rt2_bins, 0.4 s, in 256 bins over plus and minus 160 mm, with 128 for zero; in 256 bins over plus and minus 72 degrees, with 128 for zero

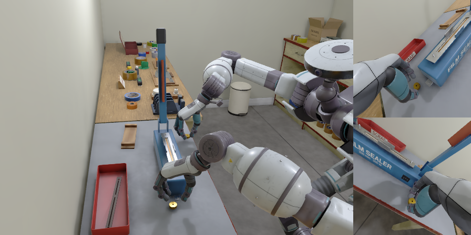R 674 -215 38, -1 1 -100, 100 0 -1, 15, tips 21 40 153, 34 75 154, 9 77 154. L 812 203 57, 0 -1 -100, -92 38 -1, 36, tips 21 -30 153, 33 -86 154, 9 -86 155. Base. Camera 967 921 708, -18 -88 -45, -98 19 3

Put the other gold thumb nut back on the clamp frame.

0 128 128 128 128 128 128 255 128 128 128 128 128 128 128 128 128 129 128 124 128 128 128 178 128 128 128 128 128 128 128 128 128 128 128 128
